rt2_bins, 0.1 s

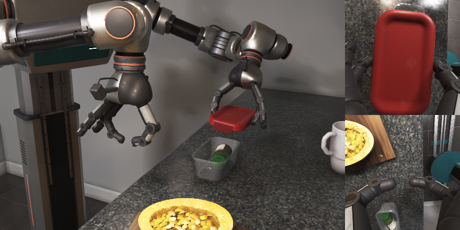R 632 -172 1075, 3 -8 -100, -95 -31 -1, 19, tips 0 -19 129, 23 103 129, 0 18 131, -23 100 131. L 612 198 1047, 14 -54 -83, -93 -35 7, 92, tips 0 56 145, 23 -79 144, 0 -53 147, -23 -79 145. Base. Camera 1180 -570 1365, -69 65 -32, 68 73 1

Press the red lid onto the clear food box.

0 128 128 128 128 128 128 217 128 128 128 128 128 128 128 128 128 128 128 128 129 124 129 128 128 128 100 128 128 128 128 128 128 128 128 128 128 128 128 128 128 128
